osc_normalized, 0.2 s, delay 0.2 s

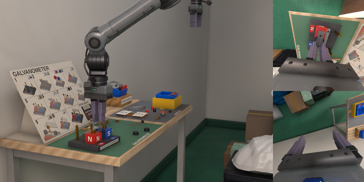R 392 -525 427, 0 0 -100, 0 100 0, 94. L 310 613 104, 0 0 -100, 100 3 0, 17. Base. Camera -483 1720 452, 49 -85 -18, -87 -50 1

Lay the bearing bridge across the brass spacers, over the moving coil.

[0.000, 0.000, 0.000, 0.000, 0.000, 0.000, -1.00, 0.000, -0.001, -0.014, 0.000, 0.000, 0.000, 1.00, 0.000, 0.000, 0.000]
